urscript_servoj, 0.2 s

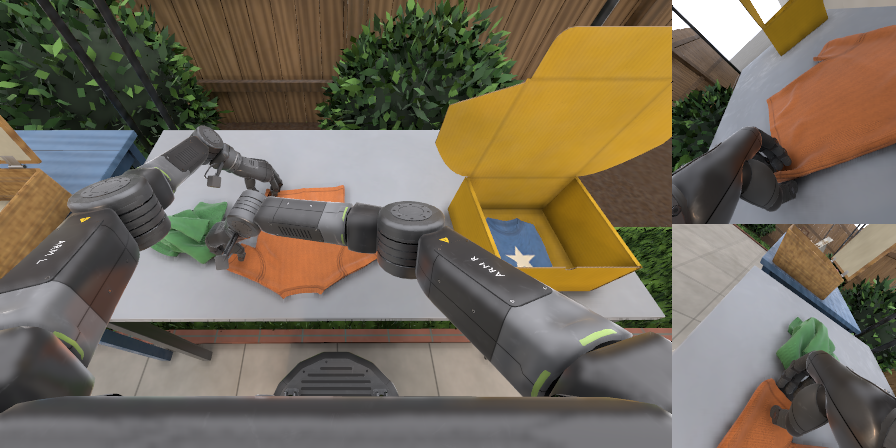R joints 62 -16 -93 54 65 -43 -1, 396 268 15, -1 -3 -100, 26 97 -3, 25, tips 15 27 124, 21 68 125, 4 66 125, -12 64 122, -28 68 109. L joints 69 20 -84 22 125 -65 -92, 602 211 16, 1 -3 -100, -21 98 -3, 22, tips 15 -28 125, 21 -64 126, 4 -66 125, -13 -65 122, -28 -67 109. Torso joints 330. Base. Head 0 54. Camera 73 3 631, 57 0 -82, 0 -100 0
servoj([1.0890, -0.2872, -1.6245, 0.9482, 1.1341, -0.7570, -0.0236]) # right
rq_move(188) # right
set_thumb([0.015, 0.027, 0.124]) # right
set_index([0.021, 0.068, 0.125]) # right
set_middle([0.004, 0.066, 0.125]) # right
set_ring([-0.012, 0.064, 0.122]) # right
set_little([-0.028, 0.068, 0.109]) # right
servoj([1.1994, 0.3425, -1.4586, 0.3888, 2.1792, -1.1396, -1.6030]) # left
rq_move(195) # left
set_thumb([0.015, -0.028, 0.125]) # left
set_index([0.021, -0.064, 0.126]) # left
set_middle([0.004, -0.066, 0.125]) # left
set_ring([-0.013, -0.065, 0.122]) # left
set_little([-0.028, -0.067, 0.109]) # left
set_torso([0.330])
set_base([0.000, 0.000, 0.0000])
set_head([0.0015, 0.9494])

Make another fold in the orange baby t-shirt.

servoj([1.0886, -0.2797, -1.6262, 0.9575, 1.1312, -0.7597, -0.0206]) # right
rq_move(205) # right
set_thumb([0.015, 0.030, 0.124]) # right
set_index([0.021, 0.063, 0.125]) # right
set_middle([0.004, 0.062, 0.125]) # right
set_ring([-0.012, 0.058, 0.122]) # right
set_little([-0.028, 0.063, 0.109]) # right
servoj([1.1969, 0.3384, -1.4575, 0.3903, 2.1768, -1.1354, -1.5999]) # left
rq_move(217) # left
set_thumb([0.015, -0.033, 0.124]) # left
set_index([0.021, -0.058, 0.126]) # left
set_middle([0.004, -0.062, 0.126]) # left
set_ring([-0.013, -0.059, 0.122]) # left
set_little([-0.027, -0.061, 0.109]) # left
set_base([0.000, 0.000, 0.0001])
set_head([0.0019, 0.9476])
